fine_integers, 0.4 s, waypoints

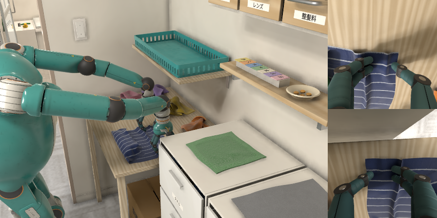R 584 -130 17, 2 0 -100, -100 0 -2, 39, tips 0 -28 145, 12 28 146, -12 28 146. L 597 103 17, 0 0 -100, 100 1 0, 40, tips 0 29 145, 12 -29 146, -12 -28 146. Base. Camera 87 -1371 868, 34 84 -43, 92 -39 -3
58421,-13022,1675,-22108,22135,-257,3938,0,-2839,14517,1151,2802,14572,-1152,2817,14570,59662,10258,1658,22041,22361,-55,4004,0,2875,14525,1152,-2854,14596,-1151,-2823,14618,0,0,0

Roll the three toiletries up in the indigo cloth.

58043,-13013,1330,-22107,22120,-296,1953,0,-2351,14552,1152,2433,14630,-1152,2450,14627,59227,10267,1276,22063,22381,-84,608,0,1080,14097,1151,-1289,14326,-1151,-1181,14358,0,18,0
